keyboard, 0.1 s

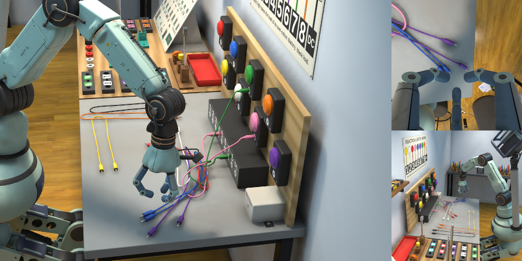R -59 893 1146, -5 99 -11, -41 -12 -91, 29, tips 0 -22 132, 20 12 132, -20 11 133. Base. Camera 988, 2 52 86, 100 -4 0

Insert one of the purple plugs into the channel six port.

> a1 f4 s4
